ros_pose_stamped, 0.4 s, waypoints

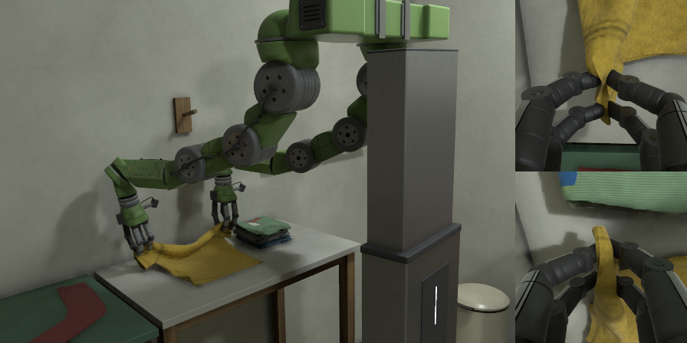R 609 -57 71, 1 0 -100, -99 10 -1, 0, tips 18 -1 144, 18 9 149, -18 7 148, -18 -7 148. L 643 258 72, -1 -18 -98, -99 10 -1, 0, tips 18 9 144, 18 -5 143, -18 -3 141, -18 9 146. Base. Camera -606 999 579, 69 -70 -20, -72 -70 -4
right_pose: {position: {x: 0.6088, y: -0.0572, z: 0.0711}, orientation: {x: -0.669, y: 0.743, z: -0.002, w: 0.002}}
right_gripper: {position: 0.0000}
right_thumb: {thumb_x: 0.0177, thumb_y: -0.0011, thumb_z: 0.1439}
right_index: {index_x: 0.0184, index_y: 0.0089, index_z: 0.1494}
right_middle: {middle_x: -0.0184, middle_y: 0.0072, middle_z: 0.1481}
right_ring: {ring_x: -0.0184, ring_y: -0.0073, ring_z: 0.1481}
left_pose: {position: {x: 0.6429, y: 0.2581, z: 0.0716}, orientation: {x: 0.668, y: -0.739, z: 0.062, w: 0.065}}
left_gripper: {position: 0.0000}
left_thumb: {thumb_x: 0.0183, thumb_y: 0.0095, thumb_z: 0.1442}
left_index: {index_x: 0.0184, index_y: -0.0055, index_z: 0.1425}
left_middle: {middle_x: -0.0184, middle_y: -0.0033, middle_z: 0.1415}
left_ring: {ring_x: -0.0184, ring_y: 0.0094, ring_z: 0.1461}
base: {forward: 0.0000, left: 0.0000, turn_left: 0.000}

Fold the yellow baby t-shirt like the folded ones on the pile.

right_pose: {position: {x: 0.6215, y: -0.0588, z: 0.0591}, orientation: {x: -0.669, y: 0.743, z: -0.011, w: 0.011}}
right_thumb: {thumb_x: 0.0182, thumb_y: 0.0251, thumb_z: 0.1251}
right_index: {index_x: 0.0184, index_y: -0.0400, index_z: 0.1094}
right_middle: {middle_x: -0.0184, middle_y: -0.0401, middle_z: 0.1105}
right_ring: {ring_x: -0.0184, ring_y: 0.0400, ring_z: 0.1105}
left_pose: {position: {x: 0.6570, y: 0.2551, z: 0.0616}, orientation: {x: 0.668, y: -0.739, z: 0.069, w: 0.051}}
left_thumb: {thumb_x: 0.0187, thumb_y: -0.0167, thumb_z: 0.1280}
left_index: {index_x: 0.0184, index_y: 0.0274, index_z: 0.1196}
left_middle: {middle_x: -0.0184, middle_y: 0.0271, middle_z: 0.1188}
left_ring: {ring_x: -0.0184, ring_y: -0.0294, ring_z: 0.1173}
